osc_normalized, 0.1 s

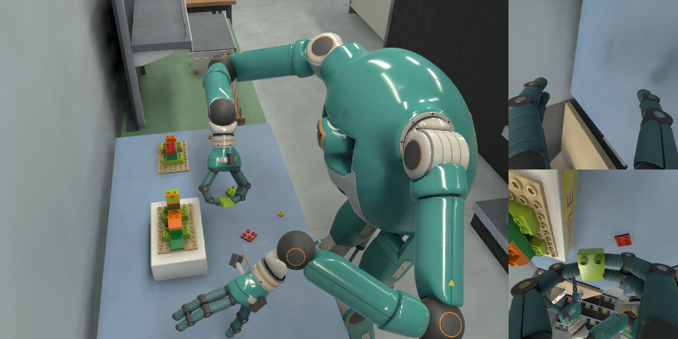R 441 -3 100, 16 55 -82, -95 -15 -28, 26, tips 0 -23 129, 12 19 130, -12 19 130. L 568 325 107, 76 1 -65, -65 -10 -76, 126, tips 0 75 145, 12 -74 147, -12 -74 147. Base. Camera 643 837 907, -25 -74 -63, -95 32 0

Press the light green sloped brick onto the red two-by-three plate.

[0.041, -0.167, 0.001, -0.017, -0.018, -0.066, 0.82, 0.000, 0.000, 0.000, 0.000, 0.000, 0.000, 0.000, 0.000, 0.000, 0.000, 0.000, 0.000, 0.000, 0.000, 0.000, -1.00, 0.000, 0.000, 0.000, 0.000, 0.000, 0.000, 0.000, 0.000, 0.000, 0.000, 0.000, 0.000]
